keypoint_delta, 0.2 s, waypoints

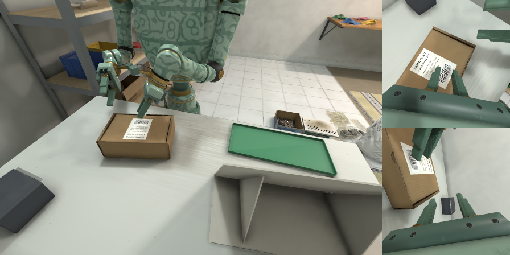R -296 332 532, 14 29 -95, 0 -96 -29, 50. L -177 374 503, -52 82 -24, -25 12 96, 27. Base. Camera 1297, 1 66 75, 100 -1 0

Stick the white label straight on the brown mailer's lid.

R475465484464508503463519499 L536473493498505516510496473 B500500500
